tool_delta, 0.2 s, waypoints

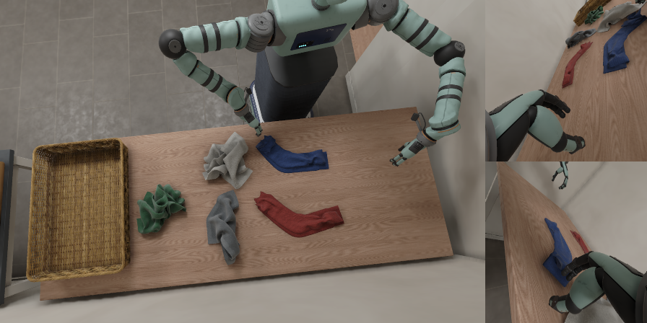R 39 1129 376, 11 99 -13, 63 -17 -76, 39, tips 12 14 104, 18 65 105, 4 65 105. L 603 1035 231, -1 100 0, 61 0 79, 46, tips 13 -10 105, 18 -69 106, 3 -69 106. Base. Camera 1186, -1 98 20, 100 1 0

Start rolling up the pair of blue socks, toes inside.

R500493530493500499501t500500500i500499500m500500500 L499500500500500498501t500500500i500500500m500500500 B500500500
